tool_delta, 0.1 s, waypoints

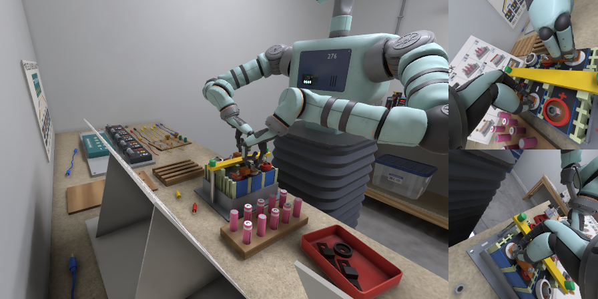R 69 255 699, 0 100 0, 75 0 -67, 4, tips 13 27 105, 13 51 106, 6 37 62. L 87 257 584, 0 100 1, 100 0 7, 4, tips 12 -27 104, 13 -52 106, 5 -36 62. Base. Camera 378, 1 34 94, 100 -2 0

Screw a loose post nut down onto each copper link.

R501499501500500499497t500503499i501496499m500500500 L500500500500499499498t500498500i500500499m500500500 B500500500
